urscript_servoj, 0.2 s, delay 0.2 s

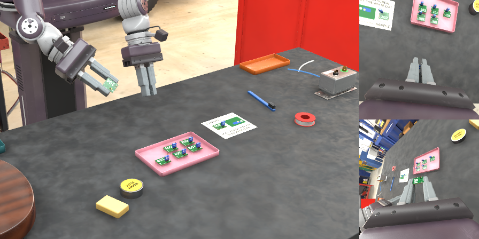R joints 20 16 60 73 102 44 76, 566 -214 1009, 69 47 -54, 14 -83 -54, 24. L joints -32 32 45 65 -32 15 -123, 537 -73 942, 44 -11 -89, -9 -99 8, 9. Torso joints 766. Camera 1608 -882 1585, -67 57 -48, 64 77 2
servoj([0.3535, 0.2751, 1.0529, 1.2786, 1.7774, 0.7751, 1.3316]) # right
rq_move(190) # right
servoj([-0.5574, 0.5500, 0.7790, 1.1305, -0.5646, 0.2617, -2.1429]) # left
rq_move(231) # left
set_torso([0.766])

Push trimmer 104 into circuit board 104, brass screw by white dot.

servoj([0.1043, 0.2580, 1.1123, 1.2989, 1.8611, 0.7705, 1.2603]) # right
rq_move(216) # right
servoj([-0.1564, 0.4970, 0.7839, 1.2966, -1.1441, -0.5780, -1.8450]) # left
rq_move(255) # left
set_torso([0.762])
